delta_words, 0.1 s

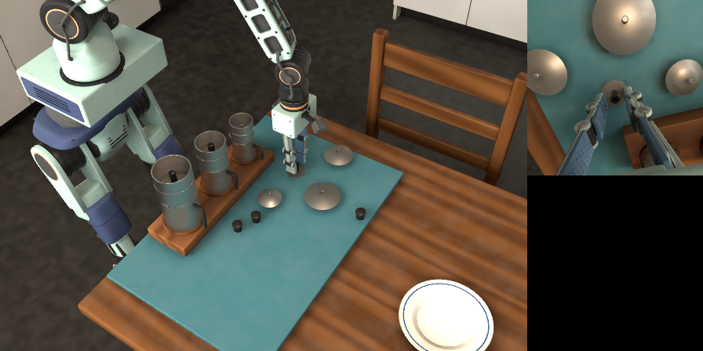R 10 1037 999, 0 100 0, -58 0 -82, 28. Base. Camera 1090, -5 74 68, 100 7 0

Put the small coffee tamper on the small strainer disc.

R down 4 tipaway 0
